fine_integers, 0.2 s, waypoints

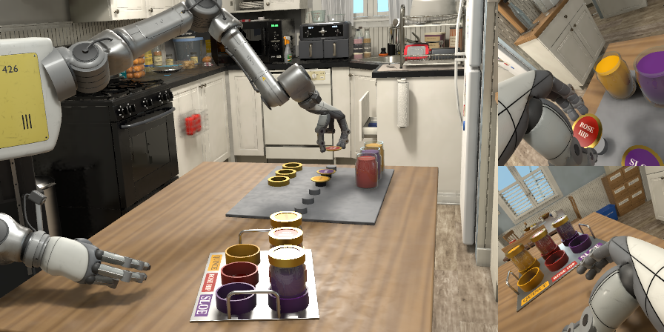R 623 99 45, -12 88 -47, 99 14 0, 76, tips 11 5 134, 26 97 135, 7 97 135, -11 44 71. L 303 869 87, 0 3 -100, -2 -100 -3, 49, tips 13 -18 134, 26 -82 136, 7 -83 136, -11 -44 68. Base. Camera 1614 -246 484, -82 51 -25, 54 84 -6
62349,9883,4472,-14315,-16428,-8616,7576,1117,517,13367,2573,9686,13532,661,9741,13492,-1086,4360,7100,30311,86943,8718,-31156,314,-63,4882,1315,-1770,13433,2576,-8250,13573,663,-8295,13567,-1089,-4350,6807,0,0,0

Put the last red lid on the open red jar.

62393,9813,4448,-14332,-16433,-8691,7571,1107,551,13367,2577,9732,13535,666,9720,13490,-1087,4393,7033,39499,84840,14433,-31119,1699,-82,3450,1318,-2182,13330,2571,-7980,13469,663,-8112,13552,-1088,-4429,6744,-1,1,4
